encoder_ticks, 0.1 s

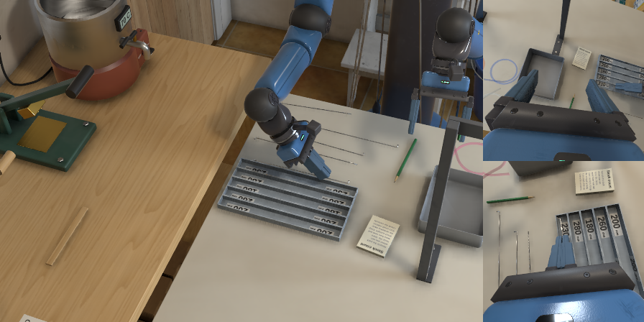R joints 6 23 77 40 -98 95, 583 -122 54, 5 64 -77, 100 -8 0, 0. L joints -19 7 128 -13 -98 -165, 536 110 198, 63 2 -78, 3 -100 0, 94. Torso joints 665. Camera 1756 120 1453, -62 -23 -75, -29 96 -5
2112,2308,2922,2505,932,3130,0,1830,2132,3499,1900,937,165,94,665

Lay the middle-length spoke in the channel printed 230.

2113,2303,2913,2503,945,3125,0,1830,2132,3499,1900,937,165,94,665
